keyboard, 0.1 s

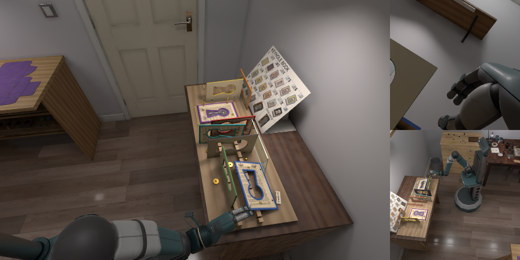R 157 690 193, 84 42 36, 43 -90 5, 30, tips 15 24 125, 24 70 126, 6 69 125. Base. Camera 811, -1 77 63, 100 2 0

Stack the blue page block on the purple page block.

> x1
